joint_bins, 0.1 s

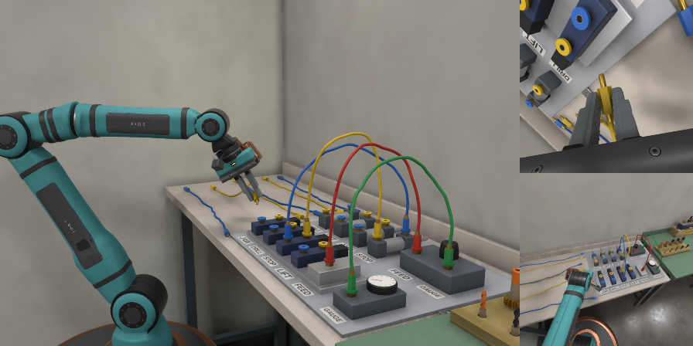R joints 2 -36 129 1 58 -84, 406 -12 105, 48 -1 -88, -87 15 -48, 15. Camera 443 -1340 453, -2 98 -21, 100 1 -2

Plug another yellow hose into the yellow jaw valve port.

142 128 129 152 128 129 0
